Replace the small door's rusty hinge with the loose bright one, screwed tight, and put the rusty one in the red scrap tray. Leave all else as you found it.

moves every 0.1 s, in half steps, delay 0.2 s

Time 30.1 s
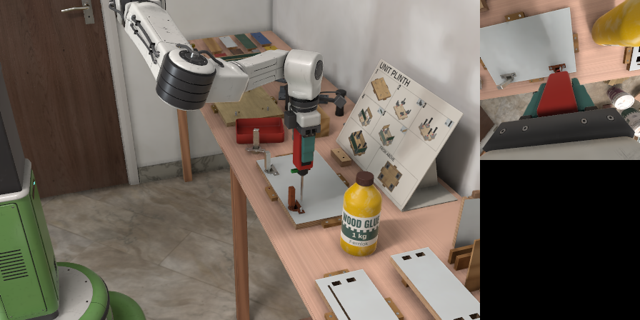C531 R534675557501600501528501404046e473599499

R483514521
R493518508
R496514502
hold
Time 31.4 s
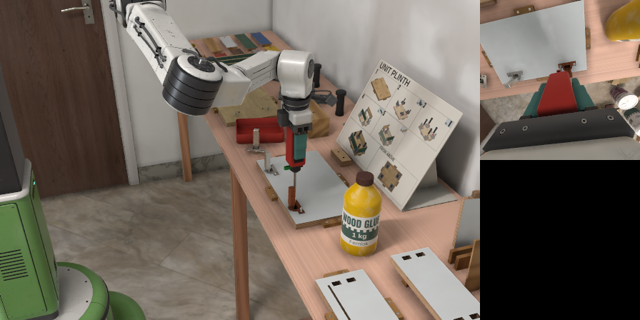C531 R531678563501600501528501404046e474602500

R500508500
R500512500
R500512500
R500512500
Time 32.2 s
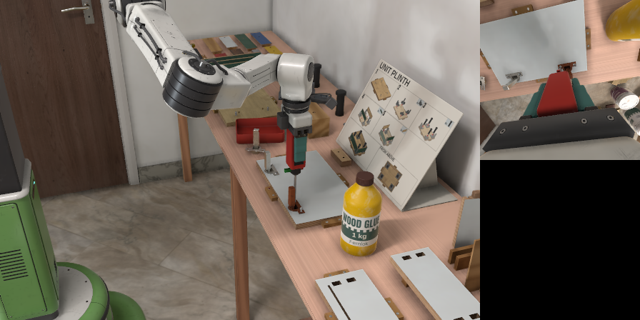C531 R531680563501600501527500404046e474604500

hold
hold
hold
hold
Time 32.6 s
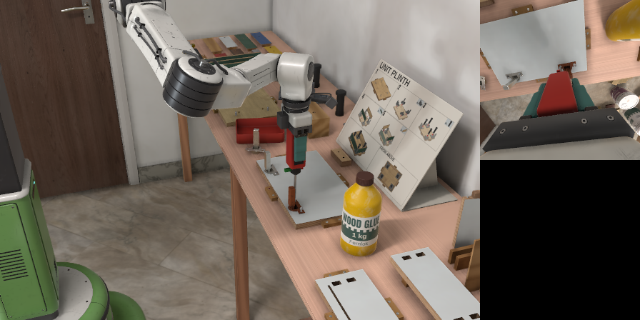C531 R531680563501600500527500404046e474603500

hold
hold
hold
hold
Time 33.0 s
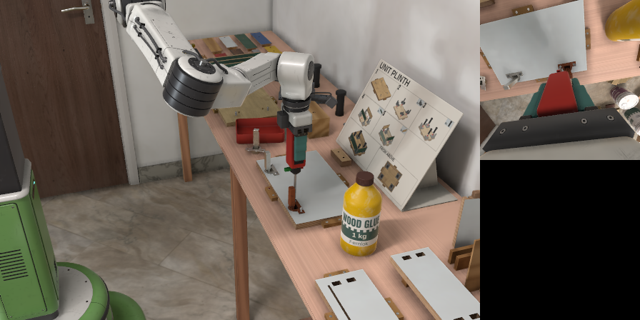C531 R531679563501600500527500404046e474603500

hold
R500520500
R500520500
R500520500
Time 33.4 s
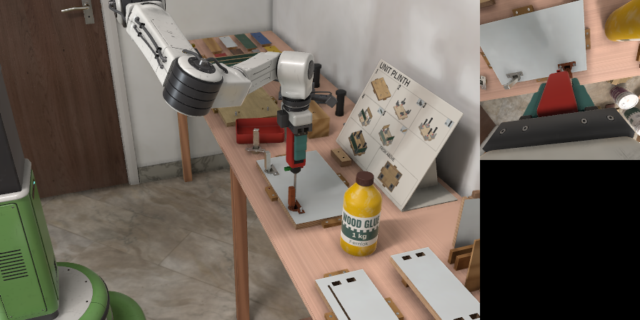C531 R531679563501600500527500404046e475603500

R499520498
R499518498
hold
R500518500
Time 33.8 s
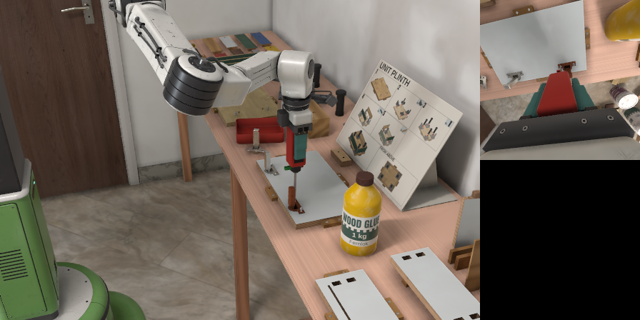C531 R531678563501600500527500404046e474603500

hold
R500514500
hold
hold
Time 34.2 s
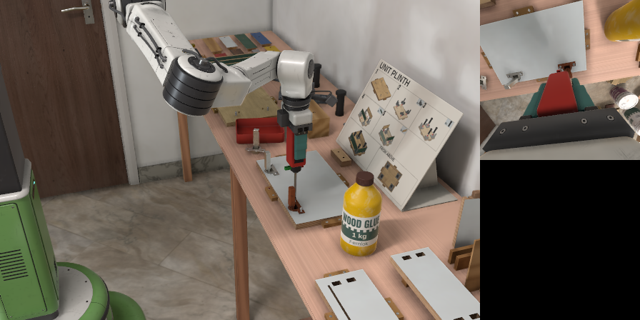C531 R531678563501600500527500404046e474603500

hold
hold
hold
hold
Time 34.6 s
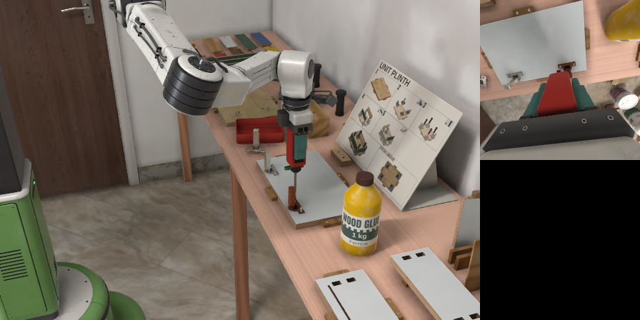C531 R531678563501600500527500404046e474603500

R500512500
R500510500
hold
hold
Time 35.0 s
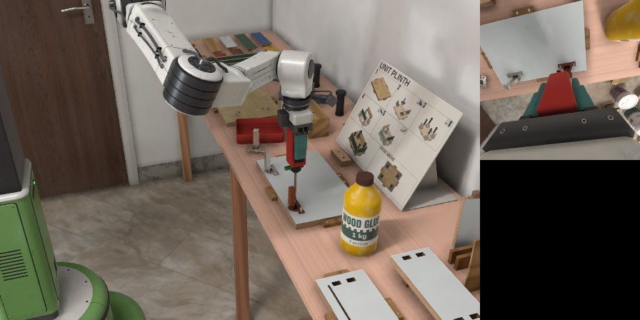C531 R531678563501600500527500404046e475603500

hold
hold
hold
R499502498
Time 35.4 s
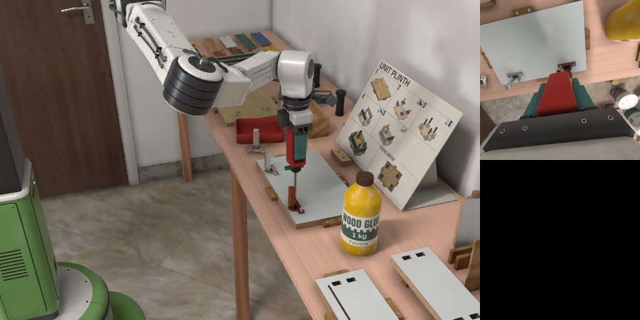C531 R531678563501600500527500404046e475603500

R500494500
R500482500
R500468500
R499452503
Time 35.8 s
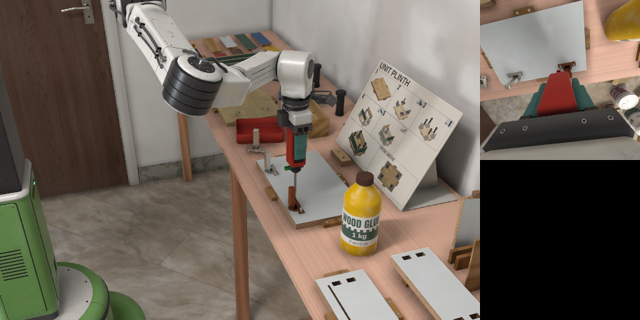C531 R531677563502600501527500404046e474602500

R500440511
R508432532
R514434555498502501500
R518448578
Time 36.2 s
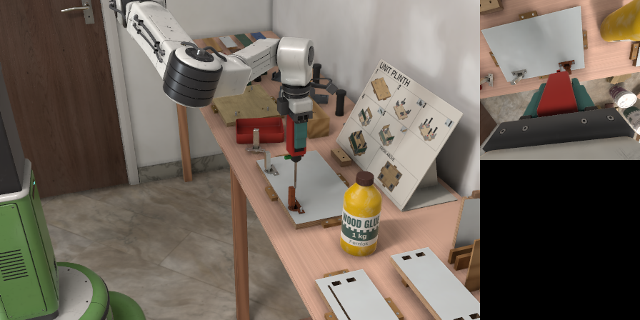C531 R531667565502600501527500404046e477595500

R521464594
R524478601
R526486605502502499500e585498567
R524492606e581500573
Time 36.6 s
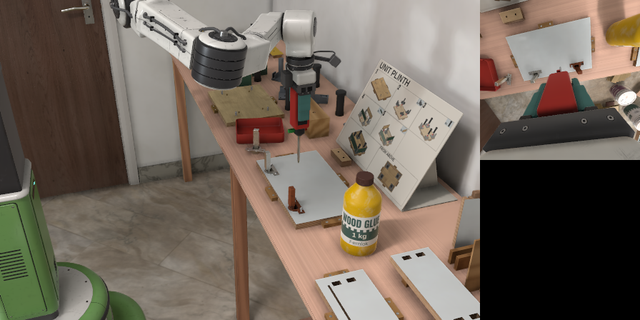C531 R536657582501600500526499404046e495592510

R524492606e578500581
R526494605500502500500
R525494603
R523494604502502499500
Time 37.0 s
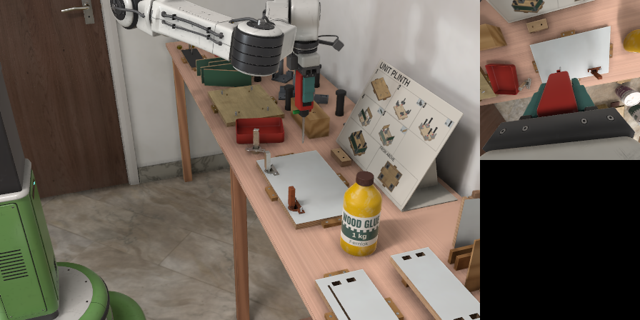C531 R542655608501600500525499403046e512592527

R524494606
R526494605500502500500
R526492605e540494598
R523492604501502497500e533490597
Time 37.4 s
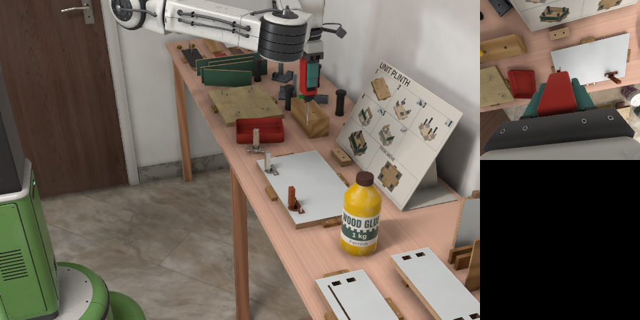C531 R547654631501600500523500403046e524593548

R523494604501502497500
R525496603
R525498603
R524506601502502499500
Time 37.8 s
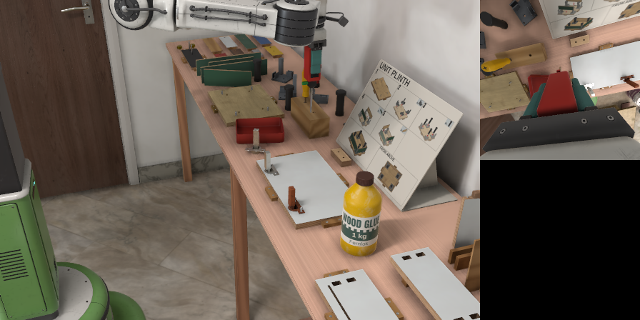C531 R553653654501600500522499403046e530592571

R521516594e501502598
R516526570
R512532541
R507536516
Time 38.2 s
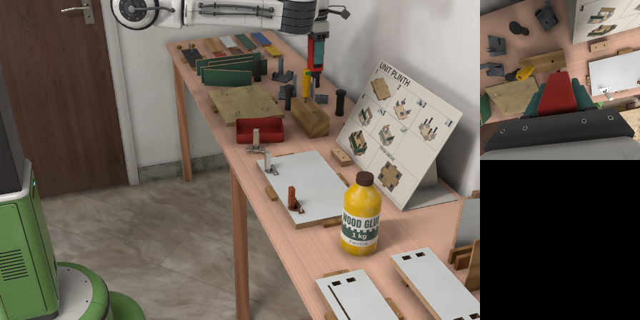C531 R557656672501600500521500402046e530593591

R502530504
R499516498
hold
hold
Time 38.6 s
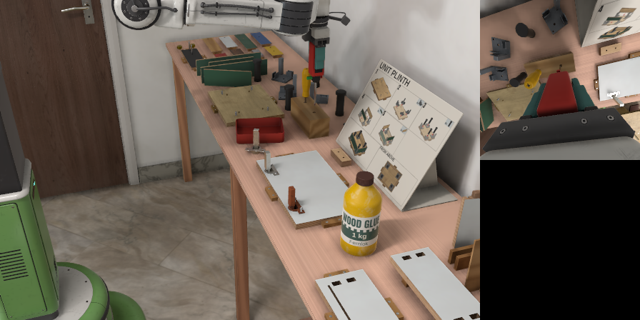C531 R558664676502600501521500402046e529597594

hold
hold
R500498500
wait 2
R499508498
R501518497498498501500
R501524497
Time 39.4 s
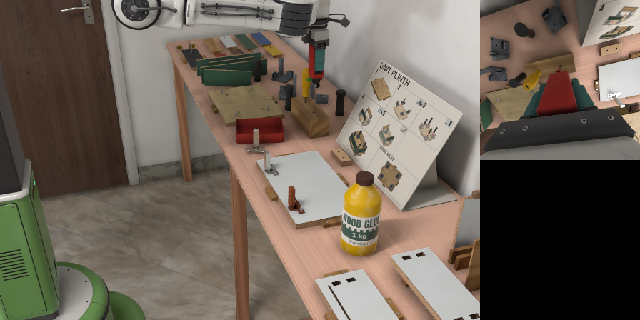C531 R558664676502600500521500402046e529598594

R500526500
R500536500
R500544500e495518504
R500554500
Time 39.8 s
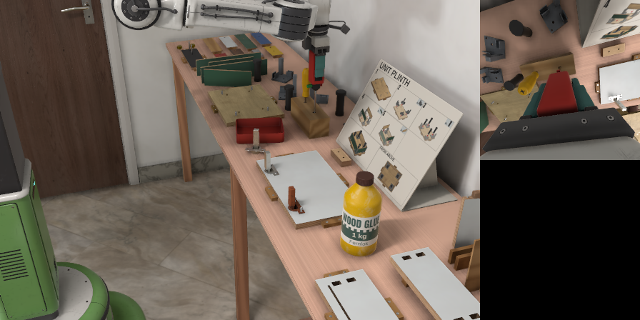C531 R558672675501600500522499402046e528601595

R500554500
R499542498
R499528498
R500512500
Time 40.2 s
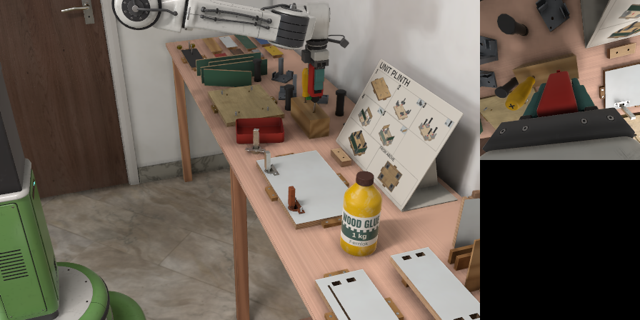C531 R558682675501600500522499403046e527607597

hold
R500498500
hold
R500500500500500500526
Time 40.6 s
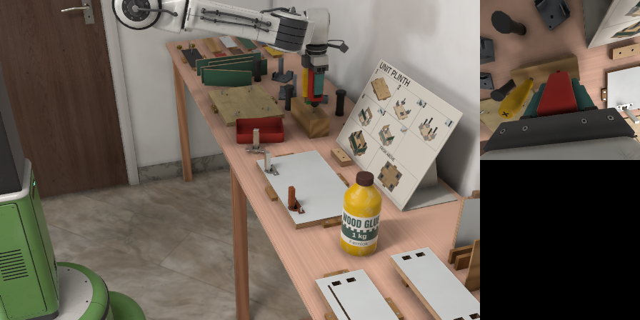C531 R558684675501600500522500403046e527608597

hold
hold
hold
hold
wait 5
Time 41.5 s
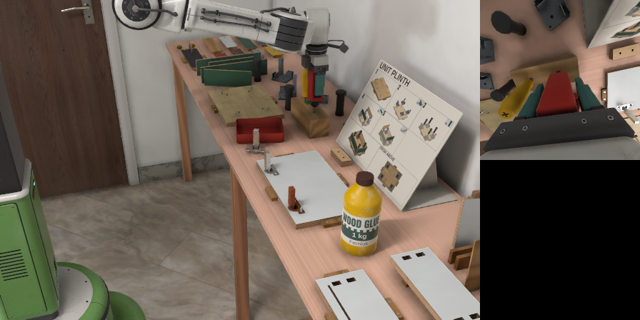C531 R558684675501600500522499403067e526608597

hold
hold
R500484500
R500466500
R499448498
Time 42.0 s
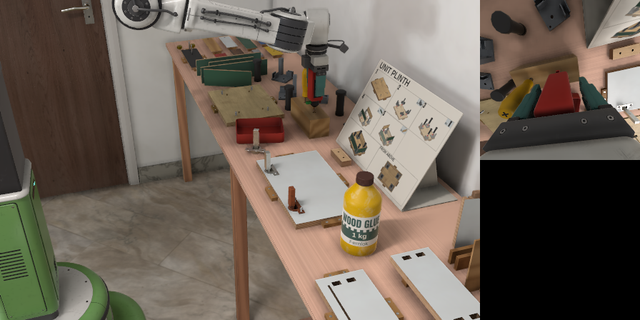C531 R558682676501600500522500403072e527608597

R499438498e509462487
R500432500e509460491
R500432500500500500500e508462494
R500434500e507464497
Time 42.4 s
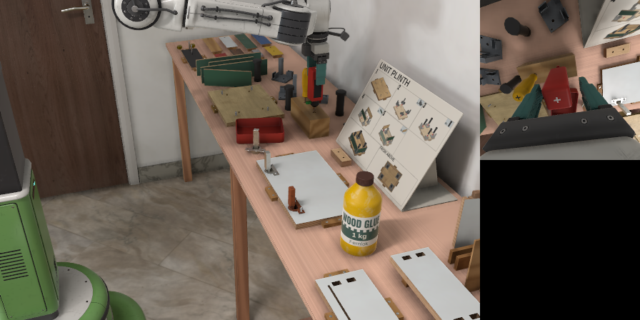C531 R558669676501600500522500403072e529601595

R499432498e506464495
R498440495e506468493
R496450486
R492470464501506497500
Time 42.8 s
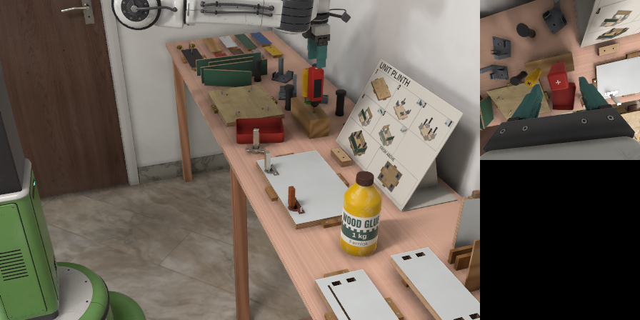C531 R558657675502600500522500403072e530593593

R488490440504512494460
R485512419513522485460
R485526408522530475460e484530358
R484532402525534469500e468544352
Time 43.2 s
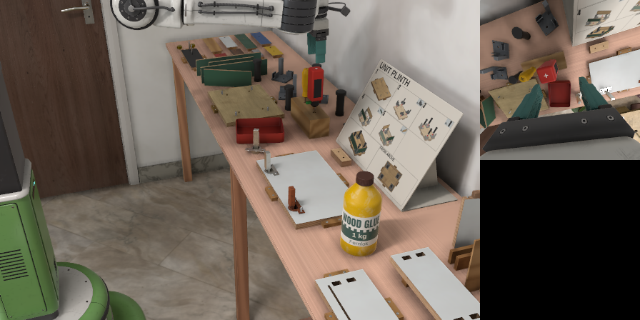C531 R555655660511599506510505401072e530594577

R482534403525538469500
R480536403522540477460
R480536402518542485500
R477538401514544496500
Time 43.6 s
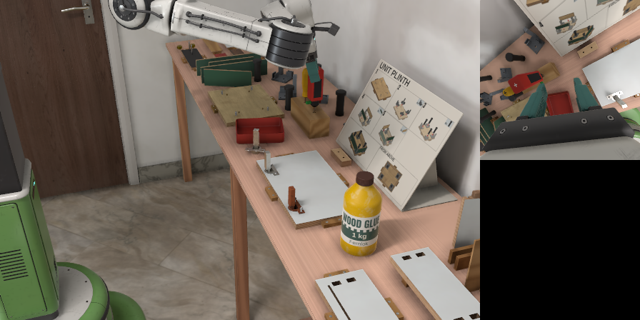C531 R552661642532593516488521403044e521605547

R477540401510544502500
R476540399507546506500
R475540397507546506500
R475540397507546506500
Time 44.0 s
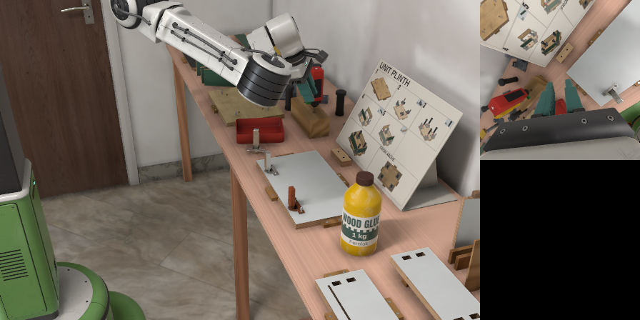C531 R546670617537592512453530417022e506617529

R475540397508546507500
R473540398504544514500
R471540397502544523500
R468542396500542533500
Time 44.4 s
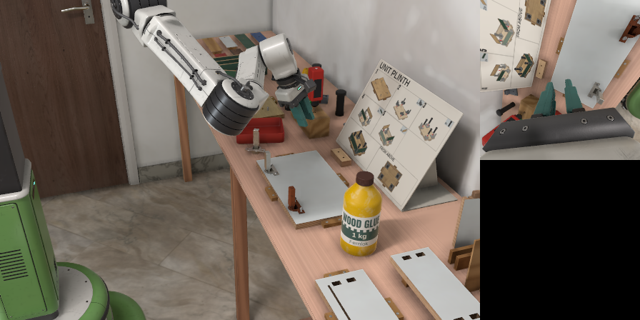C531 R540679595532595504426528439022e487625516

R467544399500538539500
R467548403502536539500
R469552408503532531500
R476556427502522519500
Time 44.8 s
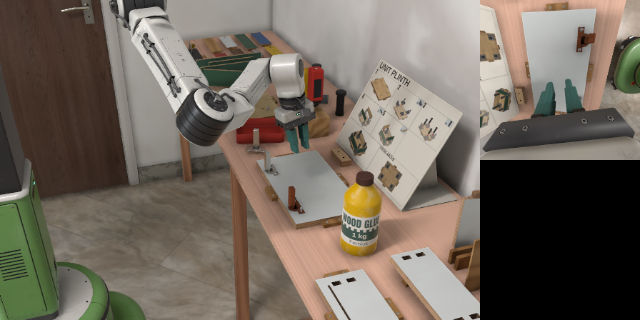C531 R534688576509600500408508461022e475625509

R484558450500512509500
R494562476
R499564492
R500560500
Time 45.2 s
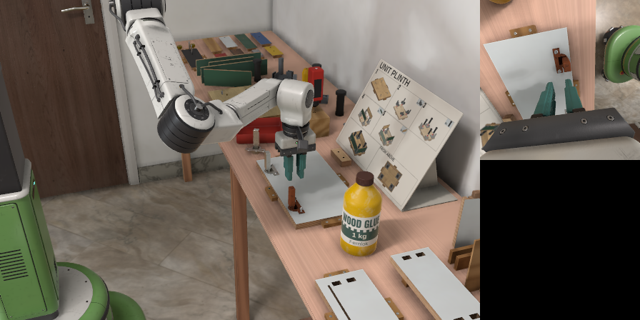C531 R531703564499600500404500472022e468628508

R500554500
R500540500
R500528500
R500514500
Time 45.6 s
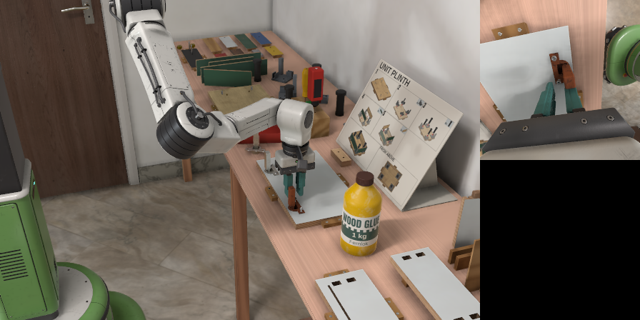C531 R531714564500600500404500471022e467633511

hold
hold
R500498500
R500498500500500500478
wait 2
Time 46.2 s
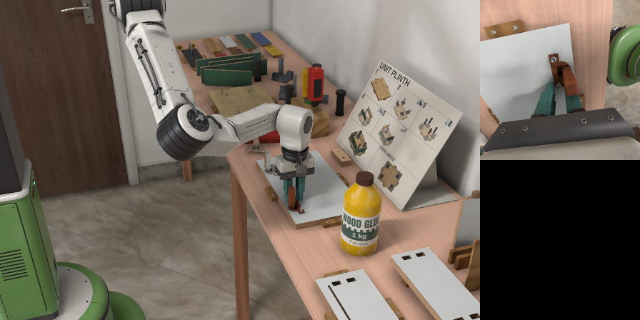C531 R531715564500600500404500471022e467634511

hold
hold
hold
hold
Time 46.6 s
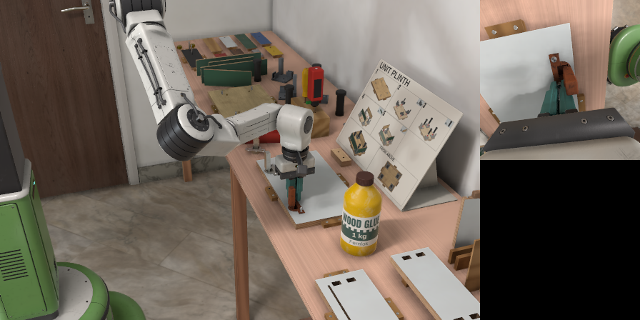C531 R531715564500600500404500471007e467634511

hold
R500486500
R500472500
R498456501
R498446501
R500442500
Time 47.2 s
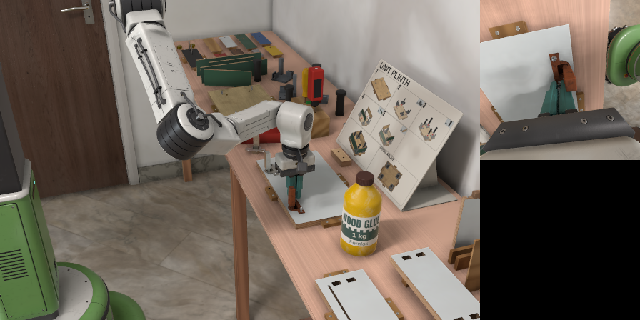C531 R531709564500600500404500471007e467631510

R499444503
R493446519500498500500
R484450538500492500500
R474460564500482500500
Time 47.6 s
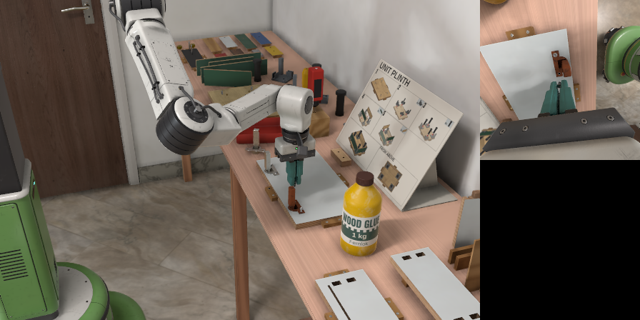C531 R530697566500600500404500471007e468627507

R466470584500474500500
R462482594501466502500
R461492597501462502500
R460498600500460500500
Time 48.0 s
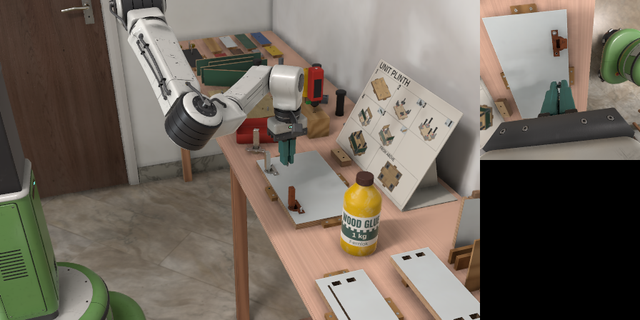C531 R523690582500600500411500454007e477626511

R460498600500458500500
R459498598500458500500
R459500598502458499500
R459500598503456501500
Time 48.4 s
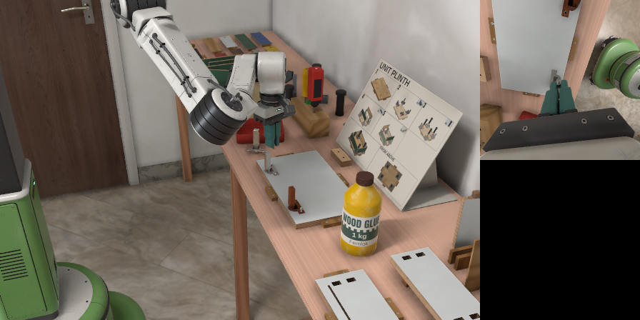C531 R516690601500600499427500432007e490629522

R461500597501458502500
R461502597500460500500
R461508597502464499500
R465518586502470499500
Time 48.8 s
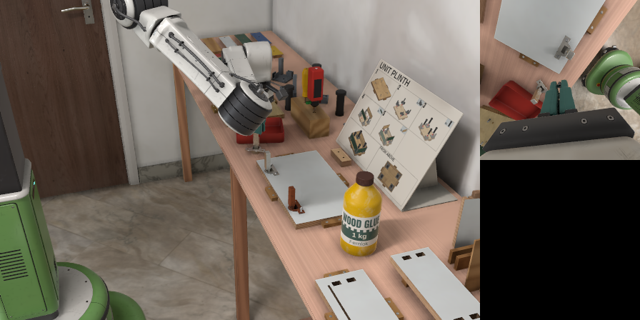C531 R507690622500600500452500412007e504632539

R470526573500474500500
R480528548500482500500
R491524524502490499500
R498514505
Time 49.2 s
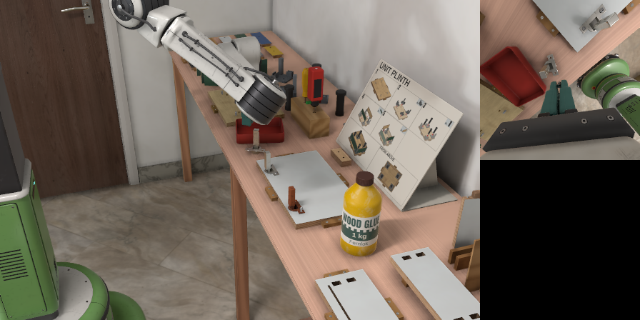C531 R499694640500600499473499404007e510635556

R500504500500500500500
hold
hold
hold
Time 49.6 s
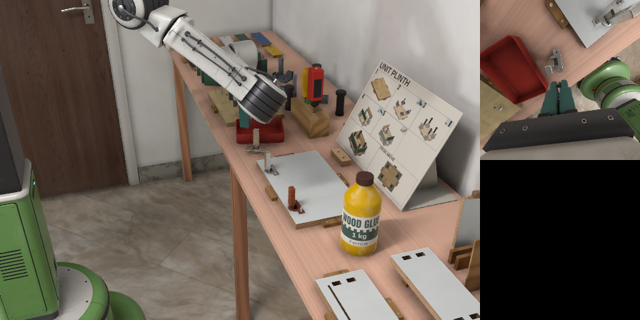C531 R499697642500600500475500403007e509636557

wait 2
R502510499
R502524499
R502538499
R502550499
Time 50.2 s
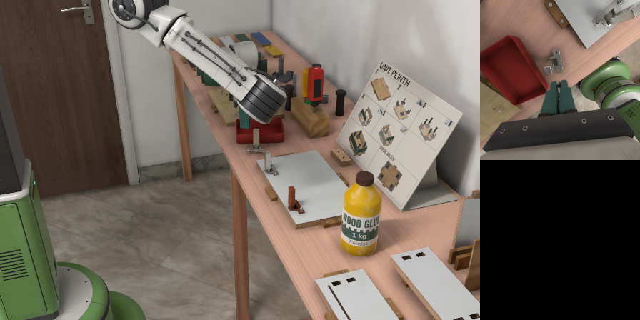C531 R499701641500600500475500403007e509637556

R501554497
R500552500
R498542501
R500530500
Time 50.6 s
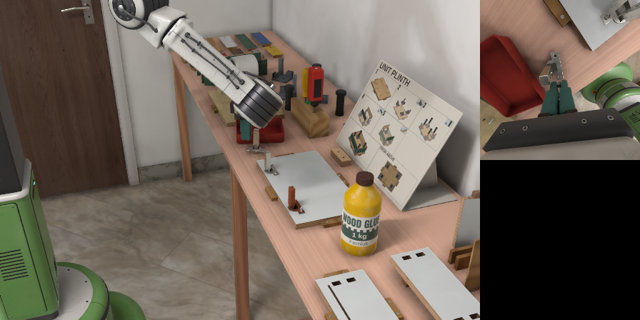C531 R499712641500600500475500403007e506640557

R502514499
hold
hold
R500500500500498500500
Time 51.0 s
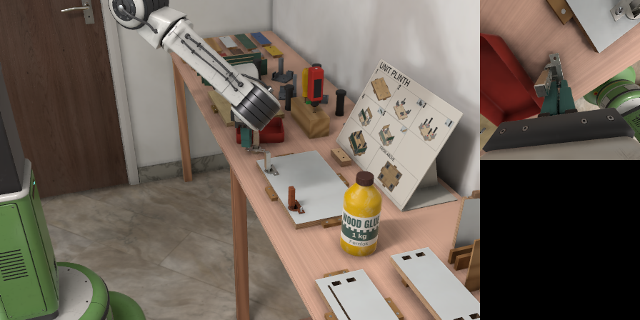C531 R499715641500600500475500403007e505641557

R500502500e495504498
R500508500
R500510500
R500508500
R500502500
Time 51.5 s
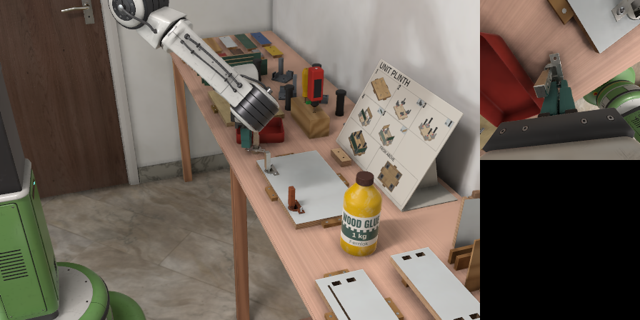C531 R500716641500600500476500403007e505642557

hold
hold
R500502500
R500504500500500500512
R500504500
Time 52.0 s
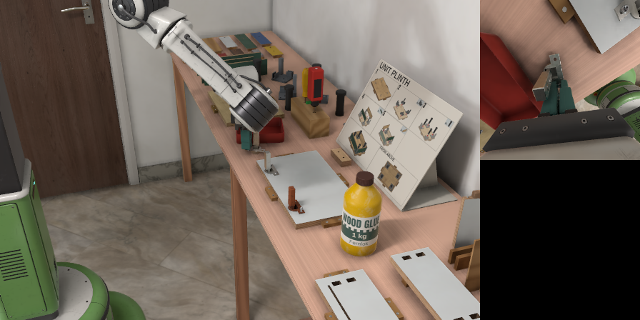C531 R500717641500600500476500403007e504642557

hold
hold
hold
hold
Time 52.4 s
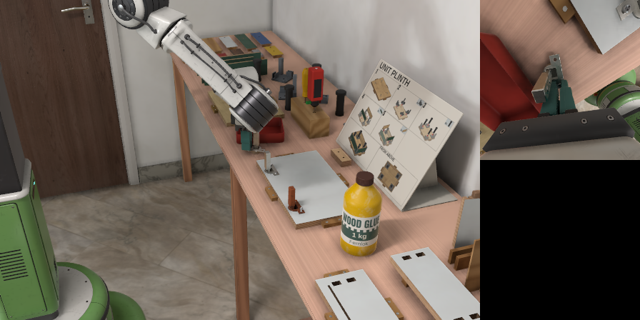C531 R500718641500600500476500403017e504642557

hold
hold
R500484500
R500466500
R500448500
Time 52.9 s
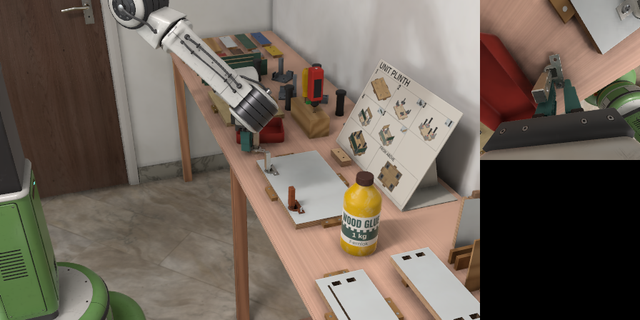C531 R500716641500600500476500403019e505642557

R500438500
R499434498
R501436493500500500503
R510444474504504498500
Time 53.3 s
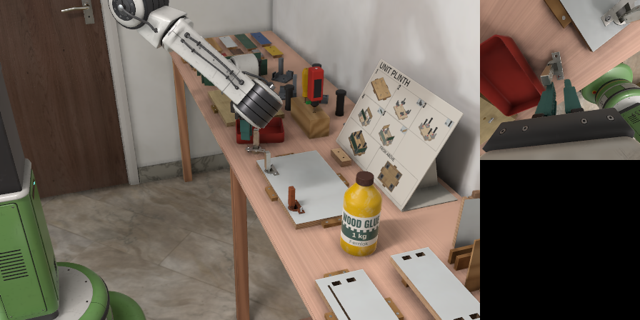C531 R500704641500600500476500403019e508638556

R523456450506510493500
R536468424513520481500
R546478409519528469500
R549486401519534465500
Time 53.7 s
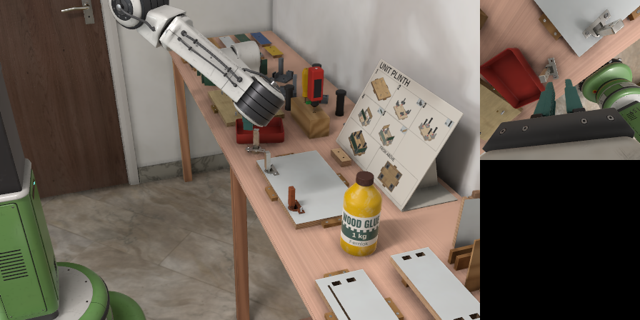C531 R505694631508600505469508405022e505633542

R549492399516536467500e402492391
R545496396510538478500e407490411
R542498393503542492500e421482428
R541498391501542497500e430478442
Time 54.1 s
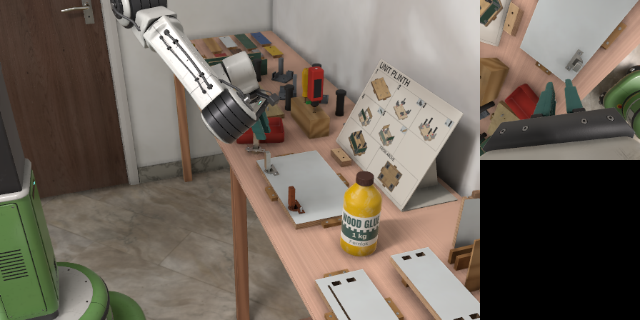C531 R516692606533594510446528421022e485630518

R541498391500542500500e434478451
R541500391501542502500
R541500391501542506500
R534502392502540523500
